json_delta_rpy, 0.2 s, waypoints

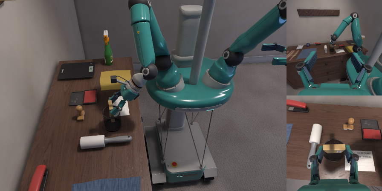R 324 -467 130, 5 -69 -72, -99 -10 4, 59. L 398 112 401, -20 -98 -7, -98 20 -6, 96. Camera 1025 -416 804, -74 9 -66, 12 99 0

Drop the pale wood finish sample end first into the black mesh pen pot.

{"right": {"position": {"x": -0.5, "y": 1.0, "z": -8.2}, "rotation": {"roll": 0.1, "pitch": -0.1, "yaw": 0.0}, "grip": 0.50}, "left": {"position": {"x": -0.7, "y": 0.1, "z": 0.2}}}
